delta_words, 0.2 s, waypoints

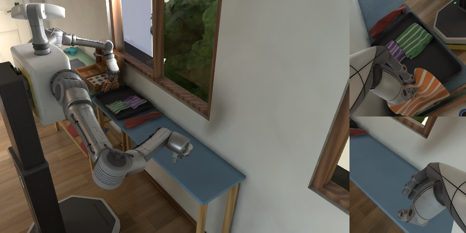R 40 994 1122, -22 97 15, 56 0 83, 30, tips 15 27 134, 26 74 136, 7 74 135, -11 43 71. L -415 1014 1948, -17 96 22, -59 -28 75, 0, tips 16 -36 134, 26 -51 135, 6 -52 136, -11 -46 60. Base. Camera 1137, 1 56 83, 100 -3 0

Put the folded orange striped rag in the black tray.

R right 0 tipaway 0 close 1t500500500i500500500m499501501r500500500 L right 6 down 11 near 9 tipaway 1 tipleft 1t501488496i497505498m500506496r500500500 B500500500
